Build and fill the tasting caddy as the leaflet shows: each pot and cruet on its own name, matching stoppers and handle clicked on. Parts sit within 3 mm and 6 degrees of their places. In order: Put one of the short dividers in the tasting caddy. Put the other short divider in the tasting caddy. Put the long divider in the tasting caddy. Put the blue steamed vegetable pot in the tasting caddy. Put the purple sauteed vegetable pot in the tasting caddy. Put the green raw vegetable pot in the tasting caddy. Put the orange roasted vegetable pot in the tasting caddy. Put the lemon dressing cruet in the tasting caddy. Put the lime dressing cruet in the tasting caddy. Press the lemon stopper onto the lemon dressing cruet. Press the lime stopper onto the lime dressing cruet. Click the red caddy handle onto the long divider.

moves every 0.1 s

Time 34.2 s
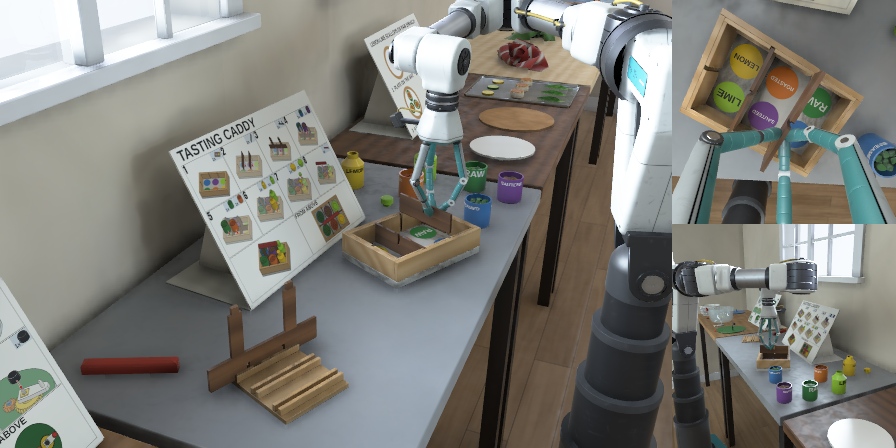C526 R546648569498600500577501563000t500491698i503503699m496503698e590563645

R501510500
R501509500
R501506499
R501503499500500501500
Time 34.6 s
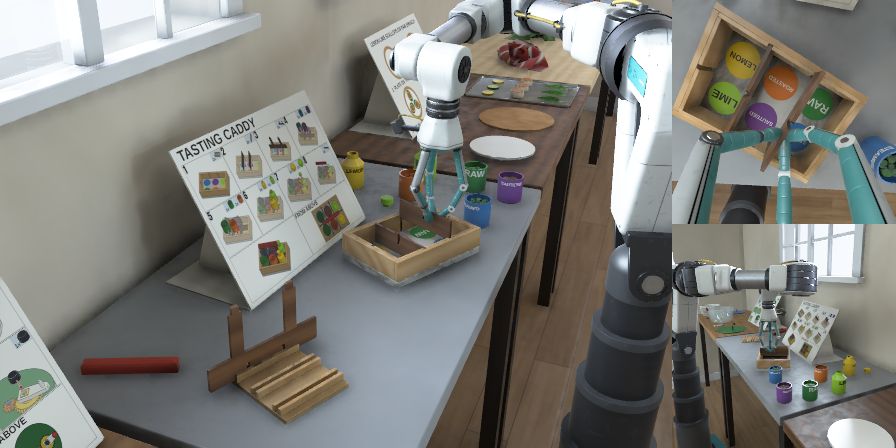C526 R546651569498600500577502563000t500491698i503503699m496503698e590565645

hold
hold
hold
R501504498
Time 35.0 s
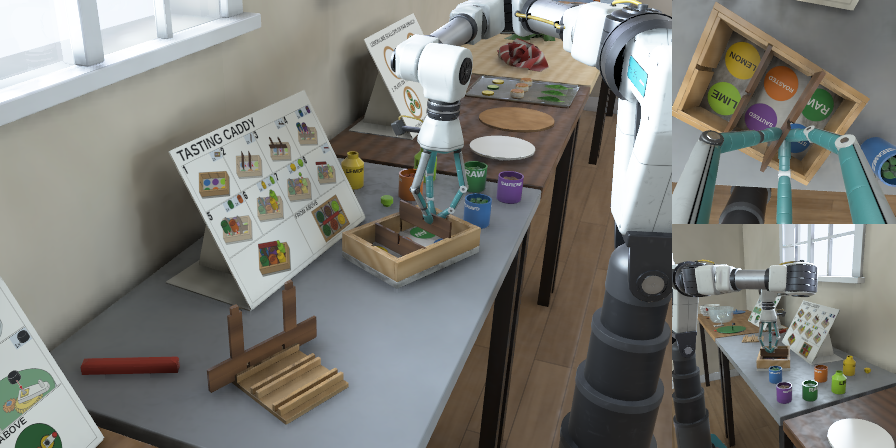C526 R546651569497600500577502563000t500491698i503503699m496503698e590565645

R501510498
R501516498
R501519499
R501517499
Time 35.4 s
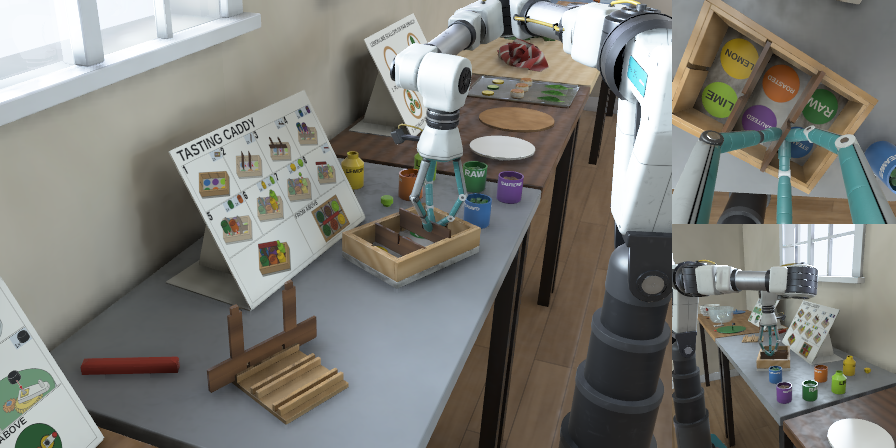C526 R545656569497600500577502563000t500491698i503503699m496503698e590566645

R501513499t500515494i481488490m518489491
R501508499t500505498i494496497m506496497
Rt500499500i501500500m499500500
Rt500499500i501501500m499501500
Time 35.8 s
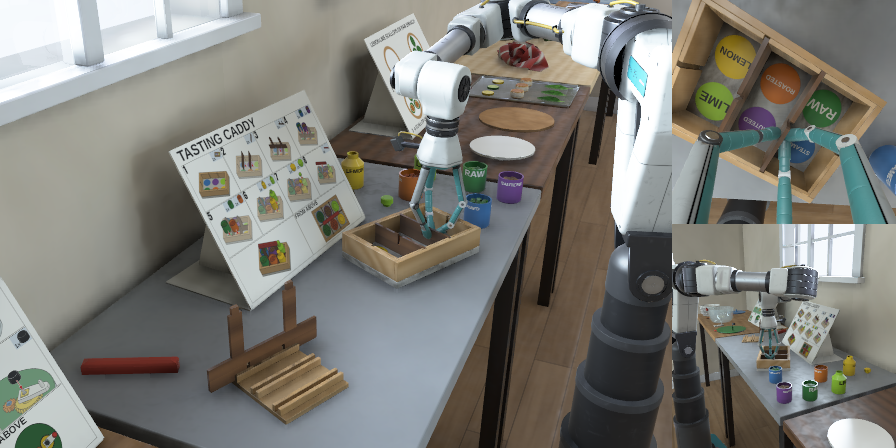C526 R546659569497600500577502563004t500489698i505504699m494504698e589568645

Rt500499500i501501500m499501500
Rt500498500i502501500m498501500
Rt500494500i506503500m494503500
Rt500493500i509504500m493503500
Rt500496501m494502501
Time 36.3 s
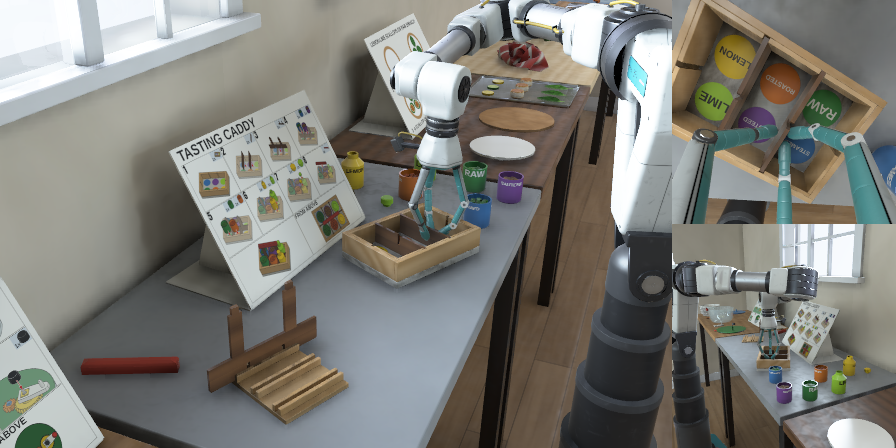C526 R546659569497600500577502563016t500483698i511507699m489507698e589568645

Rt500500501m497501501
hold
hold
hold
R501493498m499501500e503494501
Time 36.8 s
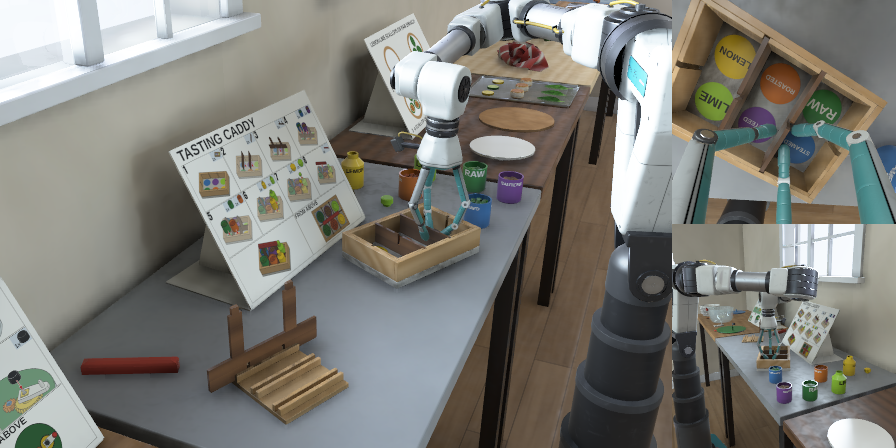C526 R546659569497600500577502563021t500483699i515509699m486508699e589568645

R500487498
R498483496501498500500
R495481493501496500500
R488479485500492500500
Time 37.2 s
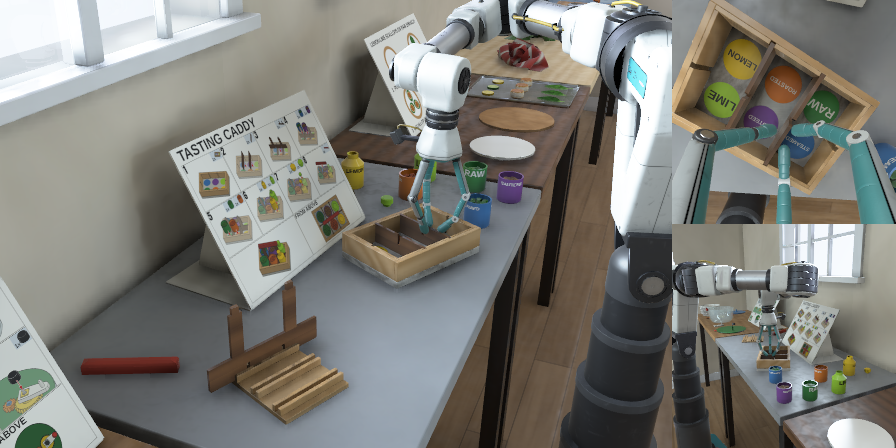C526 R545655568497600500576502565022t500483699i515509699m485509699e588565644

R480477477500488500500t500498500i502501500m498501500
R470472467500483499500
R462469459501479499500
R457467453500476499500
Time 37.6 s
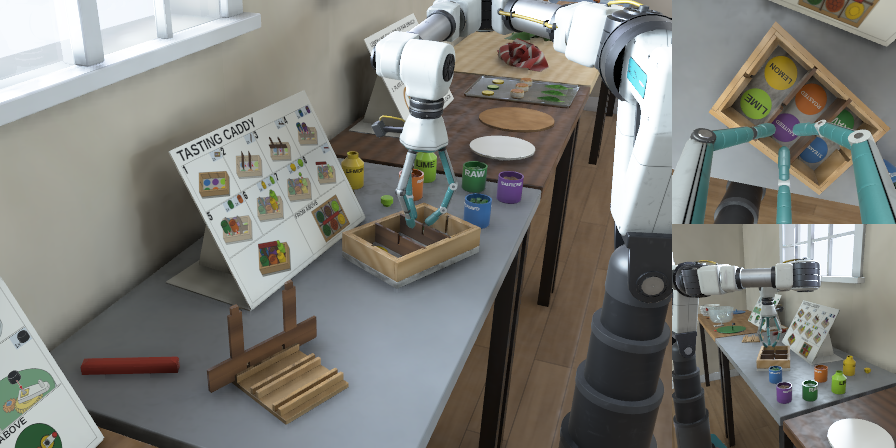C526 R535646559498600500563501578026t500481699i516510699m483510699e576562639

R454466449500474500500
R453467448500474500500e448484460
R453469447500474500500e450483456
R452472447500474500500
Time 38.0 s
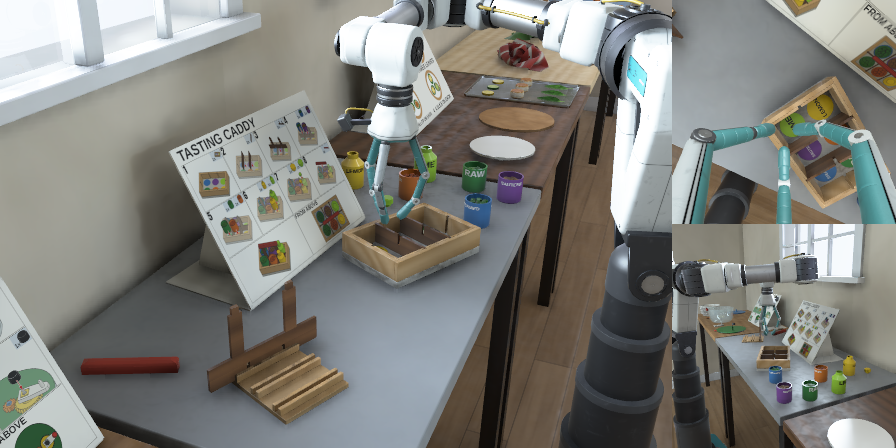C526 R520637543499600500539501592026t500481699i516510699m483510699e558557626

R452474446500474500500
R452476446500474500500
R452478445500474500500
R452481444500474501500
